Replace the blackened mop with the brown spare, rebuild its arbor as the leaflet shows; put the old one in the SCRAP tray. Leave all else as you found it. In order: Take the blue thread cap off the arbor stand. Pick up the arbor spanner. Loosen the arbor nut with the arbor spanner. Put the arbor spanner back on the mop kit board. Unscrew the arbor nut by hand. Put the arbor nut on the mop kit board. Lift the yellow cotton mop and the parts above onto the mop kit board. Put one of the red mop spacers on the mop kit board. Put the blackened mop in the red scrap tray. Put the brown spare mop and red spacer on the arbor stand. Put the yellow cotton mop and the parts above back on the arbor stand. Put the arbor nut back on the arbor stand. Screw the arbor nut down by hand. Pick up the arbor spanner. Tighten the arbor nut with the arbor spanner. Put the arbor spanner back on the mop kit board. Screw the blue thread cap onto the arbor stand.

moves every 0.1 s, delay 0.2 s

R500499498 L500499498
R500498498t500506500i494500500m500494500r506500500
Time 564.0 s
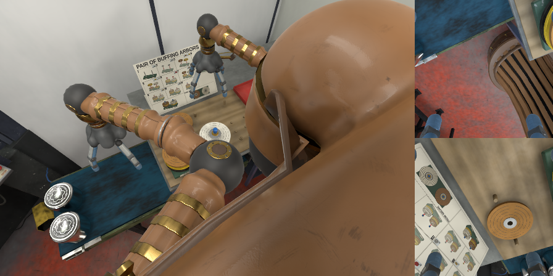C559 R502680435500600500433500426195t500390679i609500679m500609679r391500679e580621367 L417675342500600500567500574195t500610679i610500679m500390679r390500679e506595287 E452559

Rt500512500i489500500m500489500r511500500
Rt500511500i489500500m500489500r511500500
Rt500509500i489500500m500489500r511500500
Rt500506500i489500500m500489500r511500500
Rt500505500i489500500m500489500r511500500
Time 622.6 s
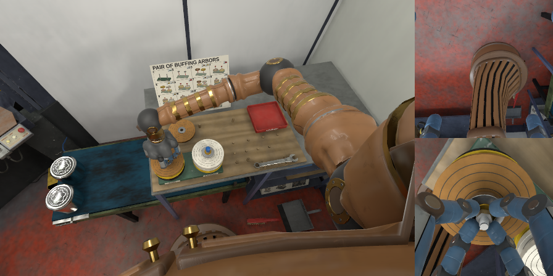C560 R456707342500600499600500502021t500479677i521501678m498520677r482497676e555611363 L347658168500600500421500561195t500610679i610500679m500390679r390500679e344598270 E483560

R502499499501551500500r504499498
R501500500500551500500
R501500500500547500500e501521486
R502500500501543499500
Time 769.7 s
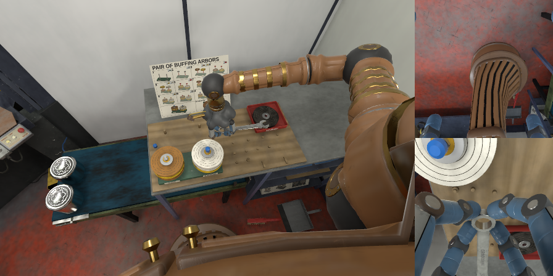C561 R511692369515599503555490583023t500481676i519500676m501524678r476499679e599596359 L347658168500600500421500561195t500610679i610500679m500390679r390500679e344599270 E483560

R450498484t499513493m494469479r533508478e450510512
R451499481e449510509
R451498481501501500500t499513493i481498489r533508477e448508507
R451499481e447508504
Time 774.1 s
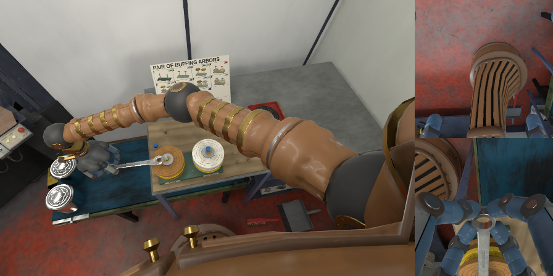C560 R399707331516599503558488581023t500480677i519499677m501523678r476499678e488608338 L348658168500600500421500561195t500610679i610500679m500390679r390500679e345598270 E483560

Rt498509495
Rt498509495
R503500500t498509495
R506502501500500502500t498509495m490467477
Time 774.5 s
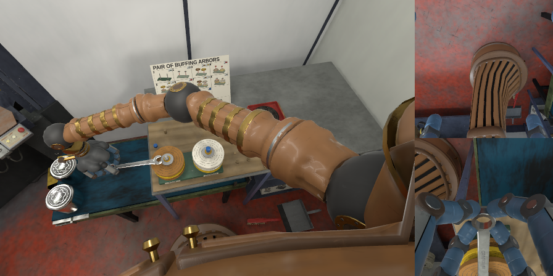C560 R399707331516599503558488581023t500480677i519500677m501523678r476499678e488608338 L348658168500600500421500561195t500610679i610500679m500390679r390500679e345598270 E483560

R509503502499501503500t498509495i488501494
R511502503t498509496
R510500504t498509496
R511499504500500500500t498509495r535510475
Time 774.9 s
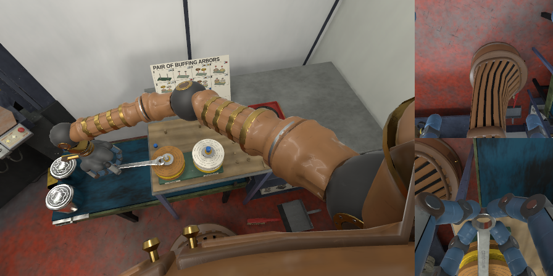C560 R401708332513599502559491580023t500480677i519500677m501523678r476499678e492609340 L348658168500600500421500561195t500610679i610500679m500390679r390500679e345598270 E483560

R511498503t498509495
R510497503500500500500t498509495
R507498502t498509495
R505499501500500500500t498509495
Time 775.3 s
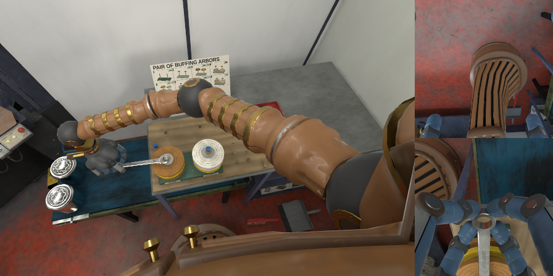C560 R405708333512599502559492580023t500480677i520499677m501523678r477499678e496610343 L348658168500600500421500561195t500610679i610500679m500390679r390500679e345598270 E483560

Rt498509495
Rt498509495i488502494
R502498499t498509495
Rt498509496
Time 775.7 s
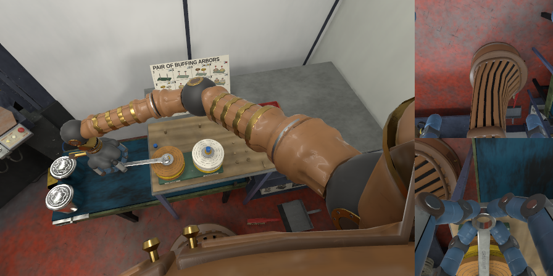C560 R406709334511599502559492580023t500480677i520499677m501523678r477499678e499610345 L348658168500600500421500561195t500610679i610500679m500390679r390500679e345598270 E483560

Rt498509496
R502499501501501500500t498509496
R502500505501504500500t498509495
R501500509501507500500t498509495
R501500514501508500500t498509495
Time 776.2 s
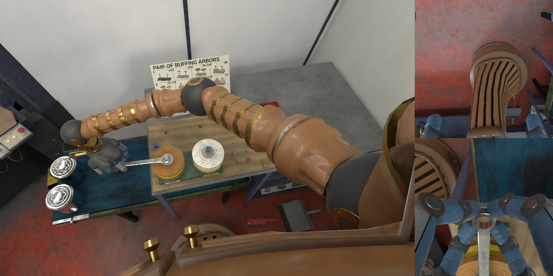C560 R406709335511599502560492579023t500480677i520499677m501523678r477499678e499610345 L348658168500600500421500561195t500610679i610500679m500390679r390500679e345598270 E483560

R502499522501512499500t498509495
R503498532500518499500t498509495
R505498538500522500500t498509495
R509499540501523500500t498509495i488503494
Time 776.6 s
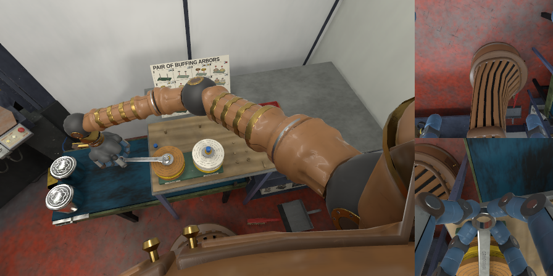C560 R405709343511599501572491569023t500480677i520499677m502523678r477499678e499610345 L348658168500600500421500561195t500610679i610500679m500390679r390500679e345598270 E483560

R512499539501523500500t498509495
R516498538500523500500t498509495
R519498536500523499500t498509495
R522498535501524499500t498509495e510504503
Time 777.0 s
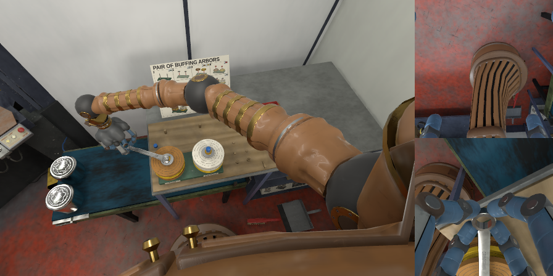C560 R408709360510599497591491540023t500480677i520499677m502523678r477499678e501610346 L348658168500600500421500561195t500610679i610500679m500390679r390500679e345598270 E483560

R525499533501523500500t498509495e515505506
R528499531500523500500t498509496
R531498529500523499500t498509495m489468477
R533499526500523499500t498509495
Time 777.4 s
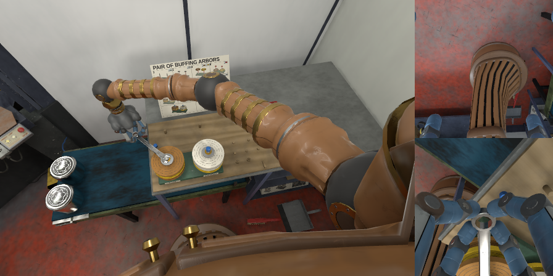C560 R417709375509599494599492506023t500480677i520499677m502523678r477499678e508611350 L348658168500600500421500561195t500610679i610500679m500390679r390500679e345598270 E483560

R536499523500523499500t498509495
R538498520500523499500t498509496i488504494
R540498517500523499500t498509496
R541499514500523500500t498509495
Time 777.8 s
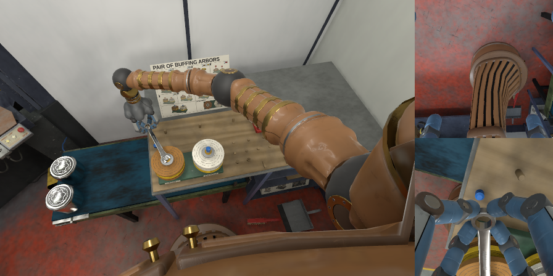C561 R431709386507599492595491471023t500480677i520499677m502523678r477499678e520612355 L348658168500600500421500561195t500610679i610500679m500390679r390500679e345598270 E483560

R537499510499520500500t498509495r535509475
R528499505499515499500t498509495
R519499502499510499500t498509495m489468478
R513499500499506499500t498509495
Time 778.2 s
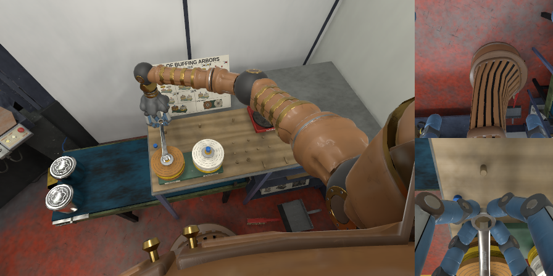C561 R446709392503599490582492443023t500480677i520499677m502523678r477499678e537616358 L348658167500600500421500561195t500610679i610500679m500390679r390500679e344598269 E483560

R508499499500503499500t498509495
R505499499t499509495
Rt499509496
Rt499509496i488505494
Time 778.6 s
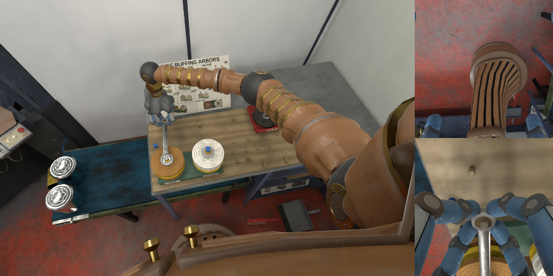C561 R450709393502600490577492437023t500480677i520499677m502523678r477499678e542617358 L347658167500600500421500561195t500610679i610500679m500390679r390500679e344598269 E483560

Rt499509496
R504499499499501499500t499509495
R507499499499503500500t499509495
R512499499499505500500t499509495e507506497
R517499500500508499500t499509495
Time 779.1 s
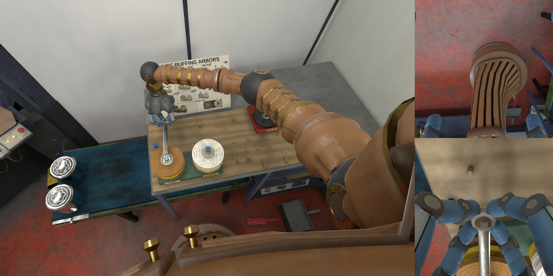C561 R450709393503599490576491436023t500480677i520499677m502523678r477499678e542617358 L348658168500600500421500561195t500610679i610500679m500390679r390500679e344598269 E483560

R524499499500512499500t499509495
R532499497499516500500t499509495
R537499495499519500500t499509495m488469478
R539499492499520500500t499509495
